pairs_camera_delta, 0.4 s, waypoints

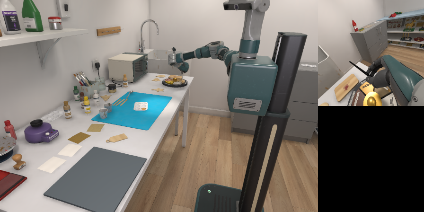R 188 -298 1719, -7 27 96, 100 -3 8, 4, tips 15 37 125, 23 56 125, 6 56 125, -10 43 56, -22 42 51. Base. Camera 554, 1 -91 -41

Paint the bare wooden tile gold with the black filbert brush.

position x=-2 y=-6 z=+23 rotation rx=-0.2 ry=+0.1 rz=+0.0 grip=-4 thumb thumb_x=+1 thumb_y=+15 thumb_z=-5 index index_x=-1 index_y=-8 index_z=-3 middle middle_x=+0 middle_y=-8 middle_z=-4 ring ring_x=+0 ring_y=+0 ring_z=+0 little little_x=+0 little_y=+0 little_z=+0 | base forward=+0 left=+0 turn_left=+0.0
